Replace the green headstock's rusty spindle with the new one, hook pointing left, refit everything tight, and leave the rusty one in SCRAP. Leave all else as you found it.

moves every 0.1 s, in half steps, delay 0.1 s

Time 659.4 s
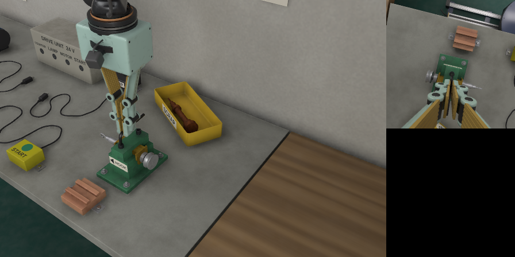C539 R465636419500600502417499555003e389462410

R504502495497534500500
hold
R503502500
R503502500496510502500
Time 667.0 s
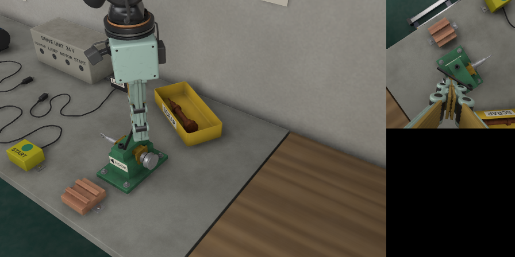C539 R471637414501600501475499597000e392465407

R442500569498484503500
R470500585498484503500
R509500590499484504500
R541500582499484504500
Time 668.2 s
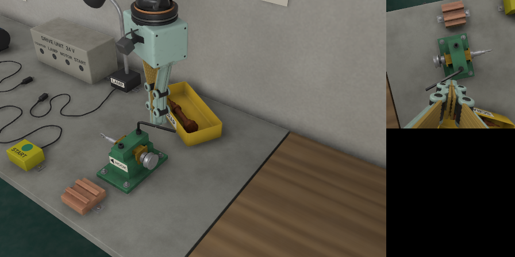C539 R483637425498600500442499582000e398473414

R426498448500484497500
R413498479498484499500
R413498519497484500500
R424498550496484502500
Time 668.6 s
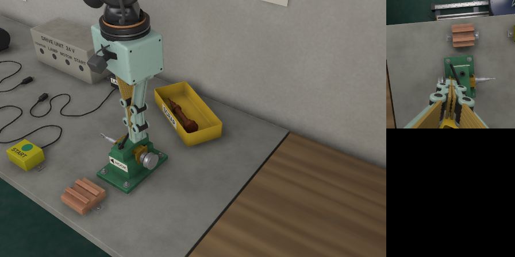C539 R469637413501600501433500574000e391464407

R453500577498484503500
R482502589499484504500
R521500587499484504500
R553502576500484503500
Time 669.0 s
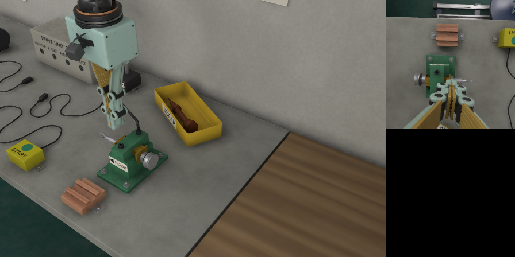C539 R458637427501600500425501566000e386459416

R577502547500484503500
R589502515502484501500
R587500476503484500500
R573500445502484497500
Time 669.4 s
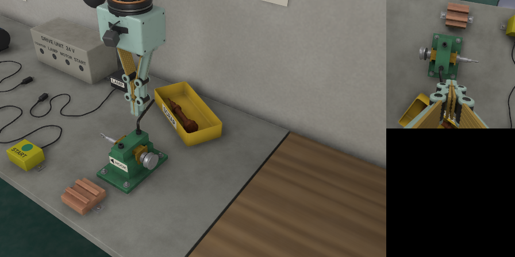C539 R472637438499600499417500556000e393468423

R544500420504484495500
R513502411502484497500
R473500414501484496500
R445500430500484497500
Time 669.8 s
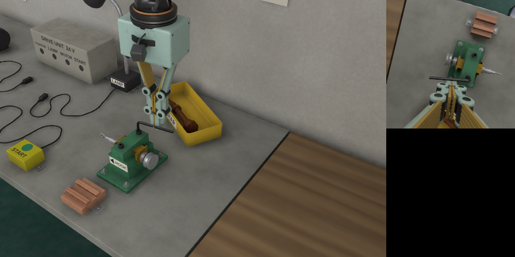C539 R482637423499600500411499546000e398472413

R419496461498484499500
R412498493497484500500
R416500531497484500500
R432500559499484502500
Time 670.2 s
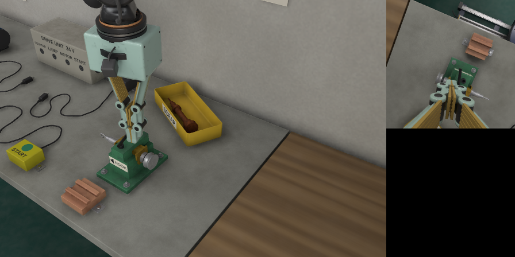C539 R468637414501600501406500535000e390463408

R462500582498484503500
R493500591499484504500
R522500580499484504500
R539500558500484503500
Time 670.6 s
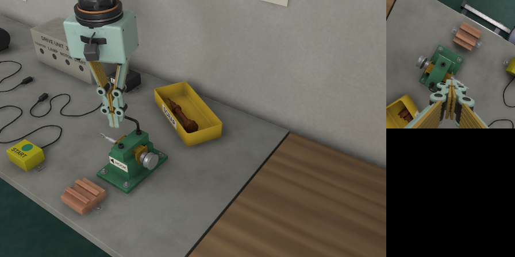C539 R459637429501600500403501523000e386459418

R540502536502484501500
R531502519503484500500
R517500508503490500500
hold
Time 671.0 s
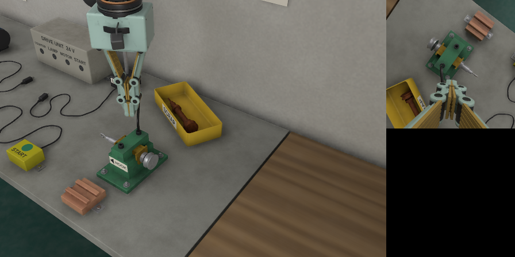C539 R466637438500600499401500511000e389464423

hold
hold
hold
R500492500
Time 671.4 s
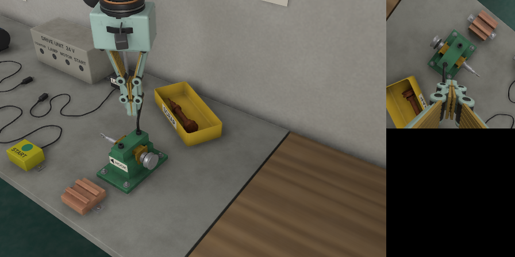C539 R467637438500600500401500510000e390464423

R500484500
R500478500
R501478498500500500524
R509482489
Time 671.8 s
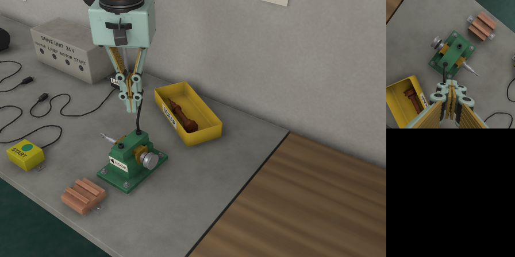C539 R467634438500600500401500510000e388463423

R514490478
R520498470
R522500471
R515498481
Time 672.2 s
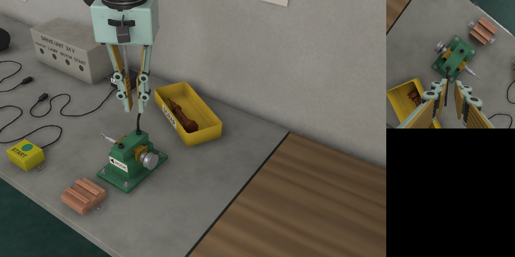C539 R469632434500600500401500510025e388462420

hold
hold
hold
R500502500
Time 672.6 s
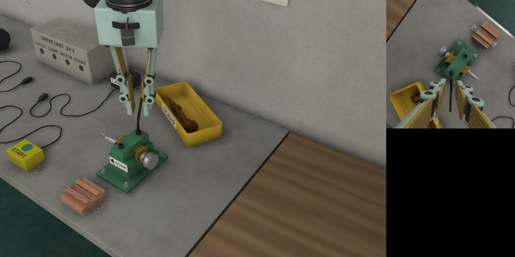C539 R471632432500600500401500510024e389463418

hold
hold
R500508500500496500500
R497518500500490500500
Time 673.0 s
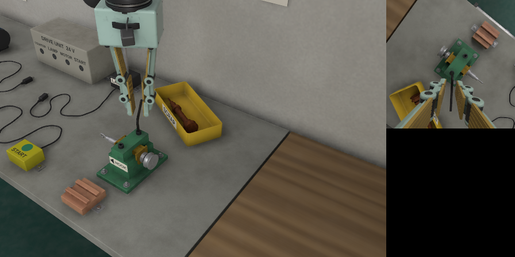C539 R471632432500600500401500510024e389463419

R497524500500488500500
R497522500500488500500
hold
R500504500
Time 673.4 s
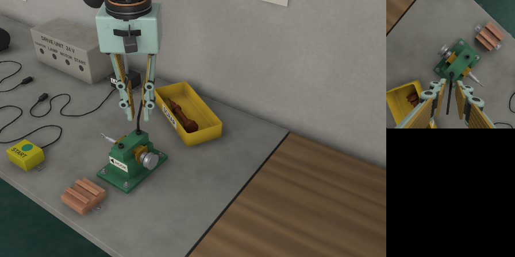C539 R471636432500600500400500502024e391465419

hold
R500500500500500500476
hold
hold
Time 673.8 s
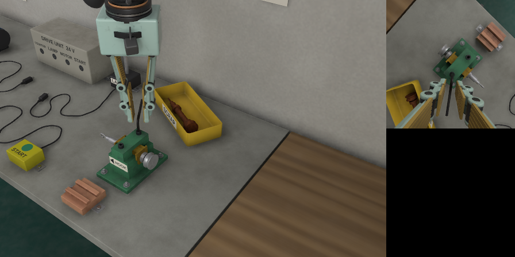C539 R471637432500600500400500501023e391466419

hold
hold
hold
hold
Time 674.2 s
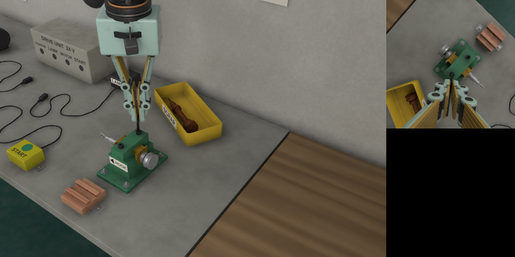C539 R471637432500600500400500501004e391466419

hold
hold
hold
R503500500500518500500
R508500499500536500500
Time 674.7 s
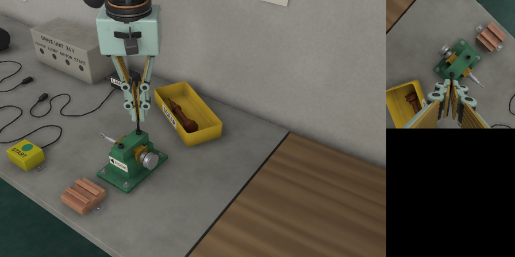C539 R471637432500600500400500501003e391466419

R511500499500552500500
R512500497500564500500
R512500494501570498500
R512500491500570497500
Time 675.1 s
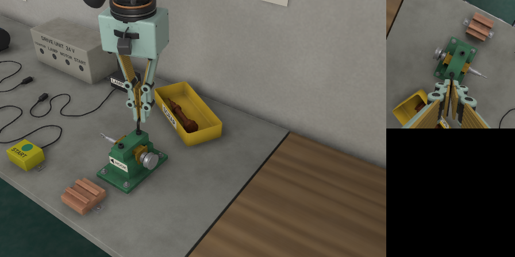C539 R473637431499600500407499536003e393467419

R512500491498570499500
R510500490497570500500
R510500487500570500500
R508500486501572498500
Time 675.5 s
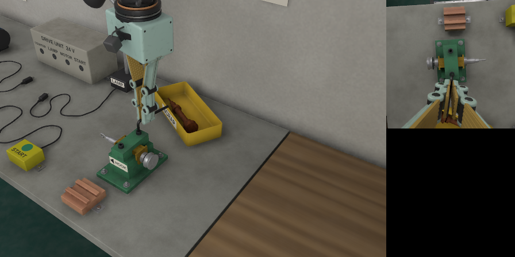C539 R475637430499600499437500578003e394468418

R507500485500572500500
R504500485497572500500
R502500484498574499500
R499500484498572499500
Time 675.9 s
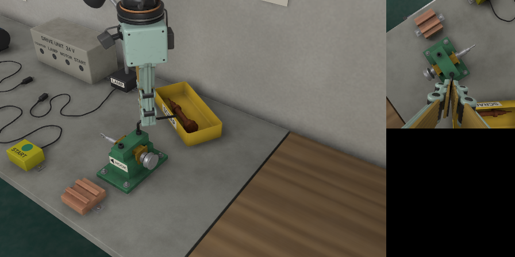C539 R477637427499600500482500598003e394468416

R500500487499564502500
R499500489499552502500
R499500492500532500500
hold
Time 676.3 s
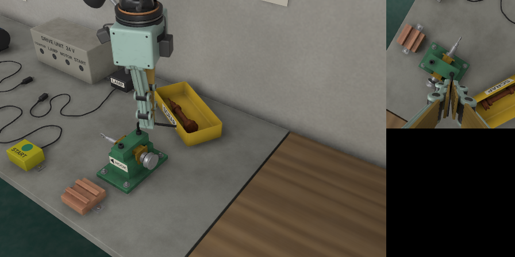C539 R476637424500600500524500597003e394468414

R500500497499508502500
hold
hold
R500500500500496500500
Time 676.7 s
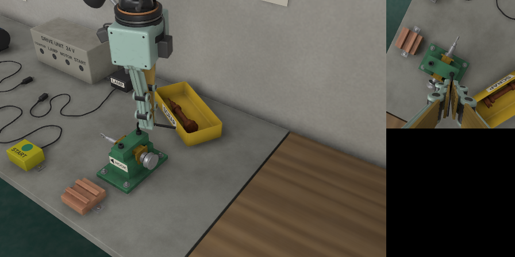C539 R476637424500600500527500596003e394468414

R502500501500486500500
R502500501500486500500
hold
R500500500500498500500
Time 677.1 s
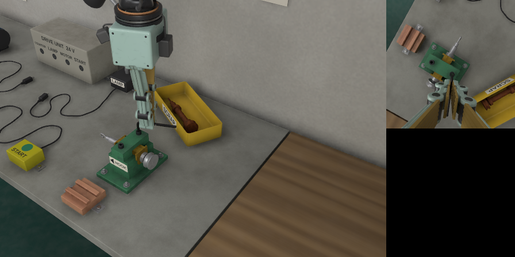C539 R477637424500600500521500598003e394468414

hold
hold
R500498500
R500494500
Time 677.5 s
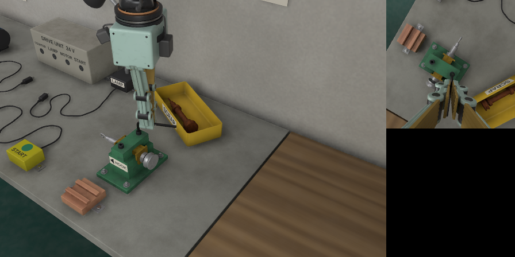C539 R477637424500600500520500598003e394468414

R500490500
R503486500500502500500
R512488497500510503500
R525490494501520508500
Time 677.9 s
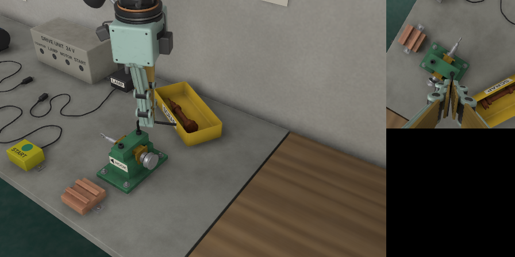C539 R477635424500600500521500598003e393467414

R544494488502538514500
R562494485504554518500
R575496482503564520500
R579500480505568519500
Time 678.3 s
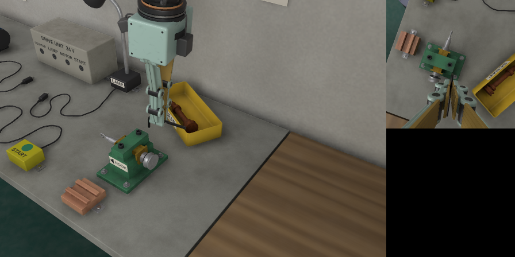C539 R485632422491600502545502589003e400475412

R579502480504568518500
R579502480504568518500
R576504483504568518500
R572506482505562516500
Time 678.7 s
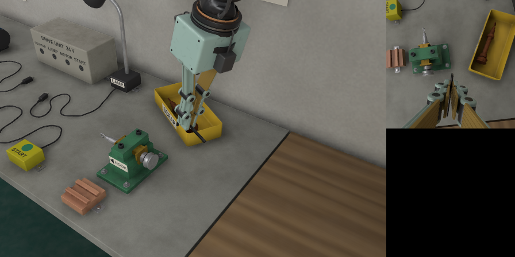C539 R501632418479597511581512557003e414497405

R554516486506548512500
R536532490504532508500
R518556496503516502500
R507576500
